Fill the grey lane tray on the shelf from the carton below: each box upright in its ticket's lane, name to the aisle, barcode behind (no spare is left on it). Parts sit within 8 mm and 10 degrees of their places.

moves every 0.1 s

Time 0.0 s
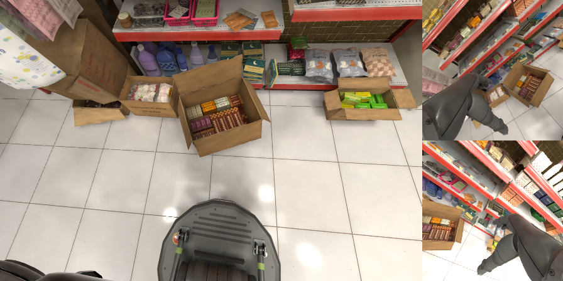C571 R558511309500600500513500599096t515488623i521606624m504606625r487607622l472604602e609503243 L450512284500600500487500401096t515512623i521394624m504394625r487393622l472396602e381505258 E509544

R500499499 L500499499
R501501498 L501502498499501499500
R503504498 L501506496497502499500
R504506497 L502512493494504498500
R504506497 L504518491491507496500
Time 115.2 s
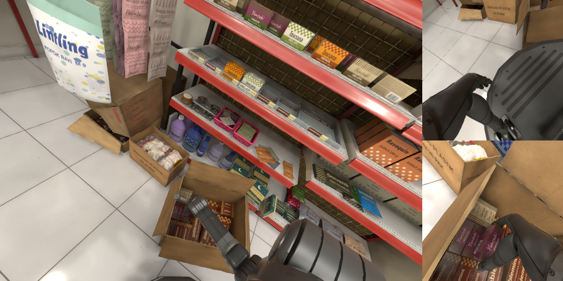C544 R544717320494597478528523593088t515493624i523598627m506595626r490543556l478542551e579630248 L484690193534593484544469416096t515512623i521394624m504394625r487393622l472396602e503604115 E452529

R500503500t502538501i500487502m500488500e504498506
R501502499t501513502i500496501m500496500e503499504
Rt500499500i500501500m500501500
Ri500502500m500502500
R500501499t500499500m500502500
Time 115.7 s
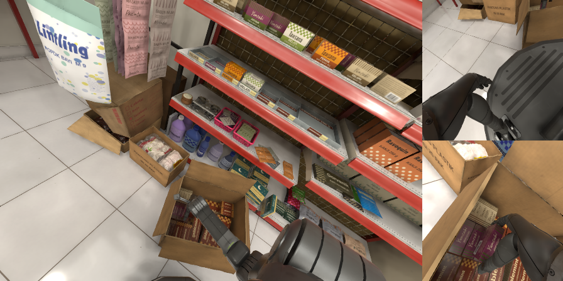C544 R543719321493597477527524593093t515490623i523598627m506596626r490543556l478542551e580629251 L484690193534593484544469416096t515512623i521394624m504394625r487393622l472396602e503604115 E452529

Rm500502500
hold
Rt501503501
Rm500501500
Rt501502501m500502500
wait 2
R500498499i499501500
R500489499
R500478500t500503501
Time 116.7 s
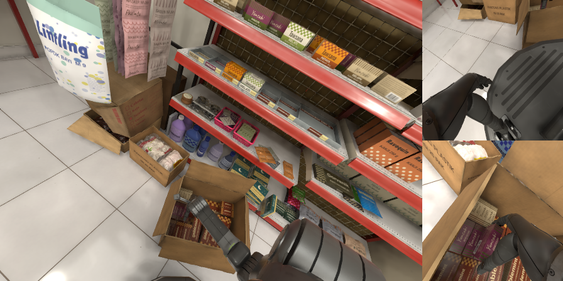C544 R543716320494597477527523593096t516489624i522600626m506600626r490543556l478542551e580629250 L484690193534593484544469416096t515512623i521394624m504394625r487393622l472396602e503604115 E452529

R500468501t500501500
R500466501t500501501i501502500m500502500r500499502l500499501
R500476499502498500500i501502499r500498506l501498505
R500488499505496500500t500503500i501500499m500500499r500497510l501497509
R500495499508492499500t500506502i501502500r500498508l501498507
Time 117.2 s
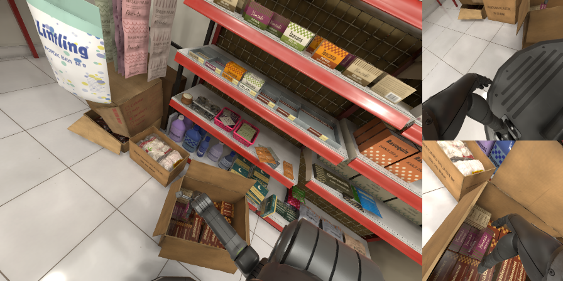C544 R544705320494598481525520595094t516491624i523599627m506602626r490541561l479539555e585627246 L484690193534593484544469416096t515512623i521394624m504394625r487393622l472396602e503604115 E452529

R499496499511489499500t500514503i500499500m500495500r500500503l500500502
R499496498513487499500t499503501i500501499m500498500r500500501l500500501
R499497497513486500500t500500499i500498499m500497500r500500501
R499498498513485501500i500498499
R500498498513484501500i500497500m500497500
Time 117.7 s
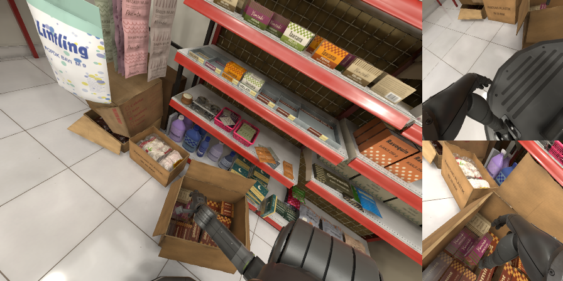C544 R543704321497600503499497600085t515497625i523597625m506597625r490540566l479539559e591624240 L484690193534593484544469416096t515512623i521394624m504394625r487393622l472396602e503604115 E452529

R501499498512484501500t500501499i500497500m500497500
R501499498511484502500t500508501i500495501m500495500r500500499l500501499
R501499499510483502500t500523501i500488501m500488499r500500497l501501498
R501499498509483502500t500503500i500497500m500496500r499500500l501500500
R501499498508483502500t500503500i500499500m500497500r500500501
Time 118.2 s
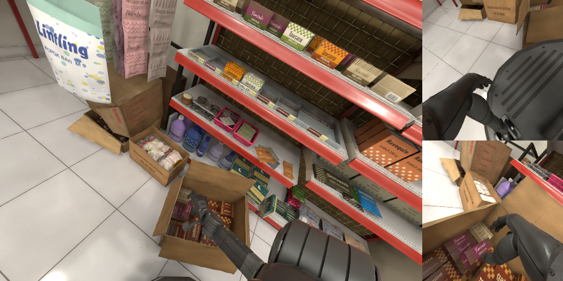C544 R543703320490598520471478593064t515509625i523588626m506588625r490540565l479539559e596620236 L484690193534593484544469416096t515512623i521394624m504394625r487393622l472396602e503604115 E452529

R501499498507482503500t500508499i500496500m500494500r500501498l500500498
R501498499506481503500t500498499i500499499m501500500r500500501l500500501
R501498499505481502500t500503500m500496500r500500499l500501500
R501499499504481502500t500494499i500501499m500502500r500500502l500500502
R501499500503481502500t500499500i500498500m500498500r500500501
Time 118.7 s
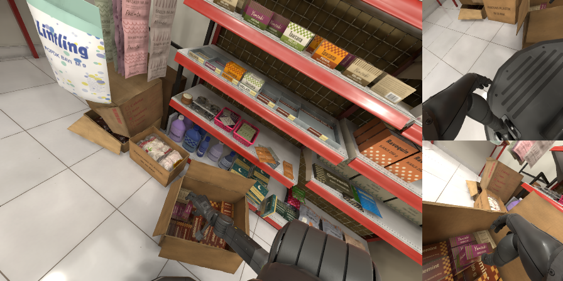C544 R543703320479595524443468576062t515510625i523587625m506585625r490540565l479539559e602616241 L484690193534593484544469416096t515512623i521394624m504394625r487393622l472396602e503604115 E452529

R501498500502480502500t500501499i500498500
R501498500502480501500t500510499i500495500m500494499r500500499l500500499
R501498500501480500500t500503500m500497500r500500501l501500500e510492526
R500499500500481500500t500510500i500494500m500494500r500500499l500500499
R500498500499481499500t500500501i500498500m500499500r500500501l500500501
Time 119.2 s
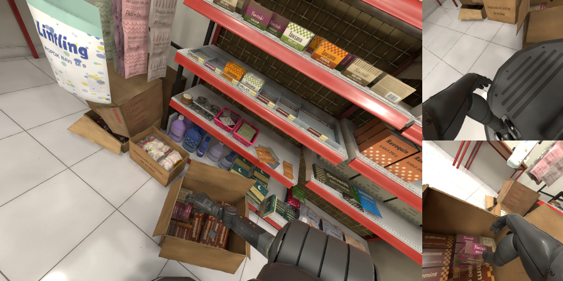C544 R543703319470594516421466550048t515517624i523581625m507580625r490540566l479539559e607613253 L484690193534593484544469416096t515512623i521394624m504394625r487393622l472396602e503604115 E452529

R500499500499481498500t500504500i500498500m500498500
R500498501499483498500t500497500i500498500
R500500501500486498500
R500500501500489499500
R500501500501493499500
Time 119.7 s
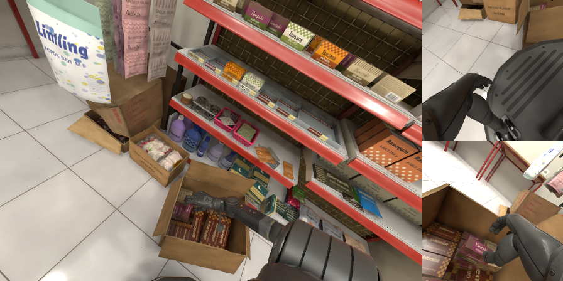C544 R543703319470595508409469528049t515515624i523579625m507579625r490540566l478539560e609609266 L484690193534593484544469416096t515512623i521394624m504394625r487393622l472396602e503604115 E452529

hold
R500499499500499500500
hold
R500499500
R499500500
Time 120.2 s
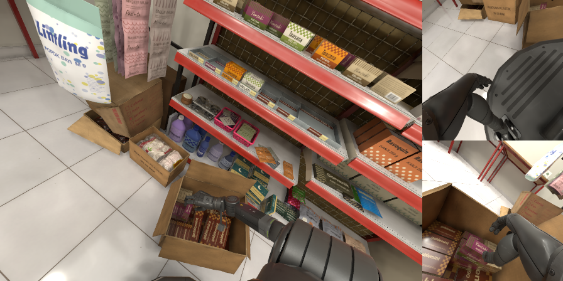C544 R544703319470595508409469527049t515515624i523578625m507579625r490540566l478539560e608609267 L484690193534593484544469416096t515512623i521394624m504394625r487393622l472396602e503604115 E452529

R499502500
R499505500t500502500i500499500m500498500
R500510500t500505500i500498500r500500499l500500499
R500515501t500501500r500500499
R500521501r500499500
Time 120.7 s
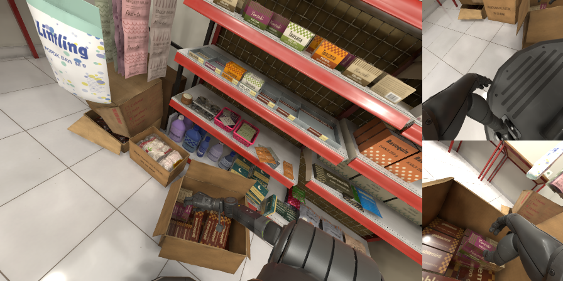C544 R543708320470595508409469527044t515518624i523577625m506577625r490540566l478539559e605612267 L484690193534593484544469416096t515512623i521394624m504394625r487393622l472396602e503604115 E452529

R500525500r500500501l501500500
R500523499
R500519499
R500512500
R500506500
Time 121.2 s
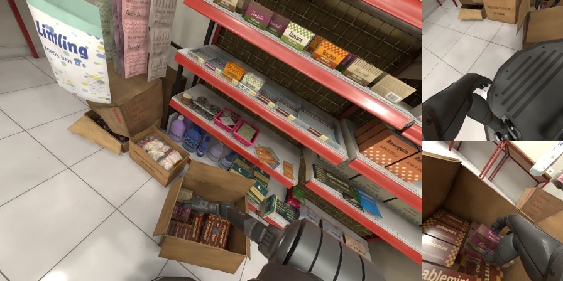C544 R544718320470595508409469527046t515516624i523577625m506577625r490540567l479539559e595619268 L484690193534593484544469416096t515512623i521394624m504394625r487393622l472396602e503604115 E452529

hold
hold
Rt500503500i500497500m500498500
Rt500505500i500498500r500500499
Rt501515498i500493499m500493499r500500497l500500498
Rt500503500i500499500m500499500r500500499l500499500
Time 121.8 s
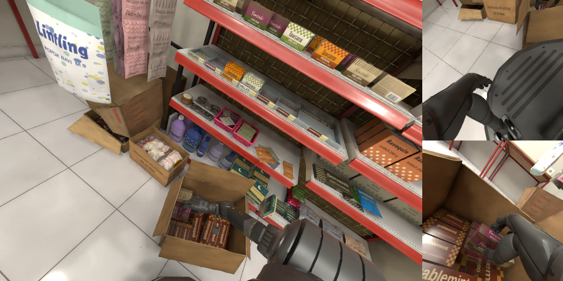C544 R543719320470595508409469527037t515522624i523574625m506574625r490540566l479539559e595620268 L484690193534593484544469416096t515512623i521394624m504394625r487393622l472396602e503604115 E452529

Rt501511498i500493499m500494499r500500498l500500499
Rt501515496i499491499m499492498r500500497l500500498
R500498500t502521494i499488498m499488497l501500497
Rt503531487i498483495m499484494r500500497l501501497
Rt503530488m500486495r500500497l501501498
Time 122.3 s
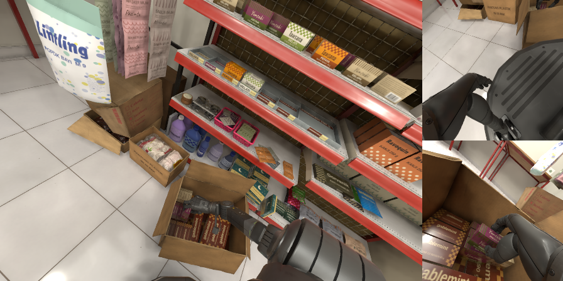C544 R544719320470595508409469527026t516528623i523569625m506568624r490540562l479539556e595619268 L484690193534593484544469416096t515512623i521394624m504394625r487393622l472396602e503604115 E452529

R499498500t503529489l500500498
Rt503535484i499480494m500483494r500500497l500500498
R500498500t504537483l500500498
Rt504538482i498479493m499482493r500501498l500501498
Rt504539481i497479493m499481492
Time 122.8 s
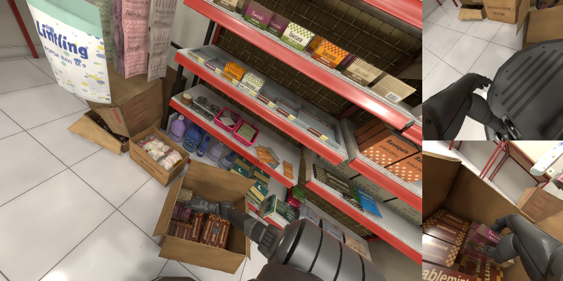C544 R543718320470595508409469527024t515528624i524567625m507568624r490540558l479540553e595619268 L484690193534593484544469416096t515512623i521394624m504394625r487393622l472396602e503604115 E452529

Rt505540481r500501499l500501499
R500497500
R500494500r499501499l500501499
R500489500
R500483499
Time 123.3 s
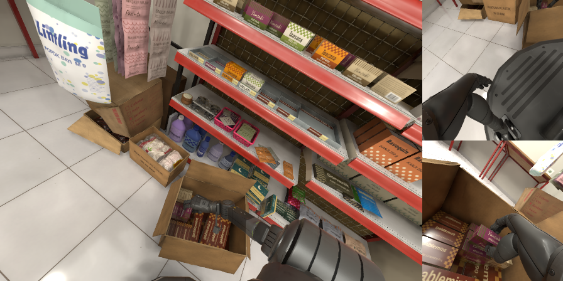C544 R543716320470595508409469527023t515528624i524566625m508567624r490542557l478542551e597618268 L484690193534593484544469416096t515512623i521394624m504394625r487393622l472396602e503604115 E452529

R500482499r500501499
R500485500
R500491500
hold
hold
hold
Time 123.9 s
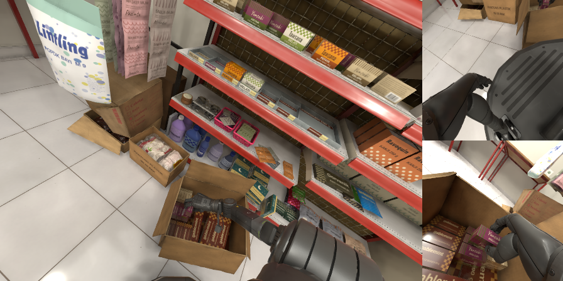C544 R544711320470595508409469527023t515528624i524566625m508567624r490542556l478542551e602614267 L484690193534593484544469416096t515512623i521394624m504394625r487393622l472396602e503604115 E452529

R499493500501502500500
R499485500501505500500
R498471501503510501500t507540480r500501500e518489481
R497460503504514503500e522485473
R494447507507518504500e522484466
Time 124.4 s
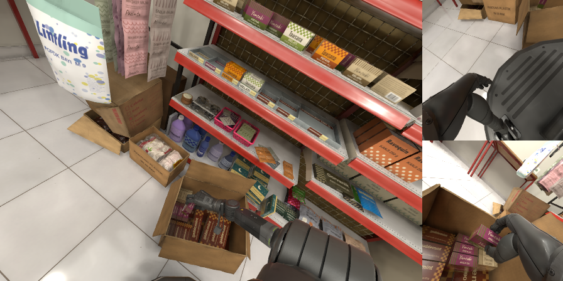C544 R543700320470594515414466537023t516529624i524567625m508567624r490543556l478542551e609610260 L484690193534593484544469416096t515512623i521394624m504394625r487393622l472396602e503604115 E452529

R490439513510521505500
R486436519513522505500
R484436523514523505500
R483438528514524506500
R482439532513524506500
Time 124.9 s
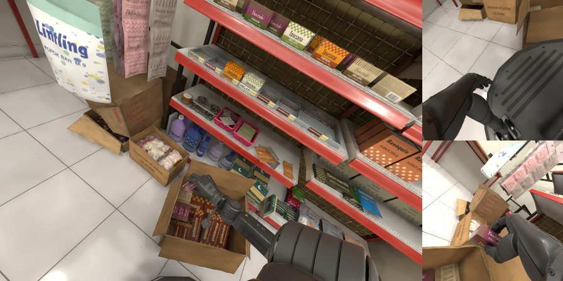C544 R536665334475584549440447560023t516529624i524567625m508567624r490543556l478542551e612608243 L484690193534593484544469416096t515512623i521394624m504394625r487393622l472396602e503603115 E452529

R481441536512524506500
R481442538511523506500e468528503
R481443539510523506500e463530514
R482444540509523506500e458530524
R482445541507522506500e451530533
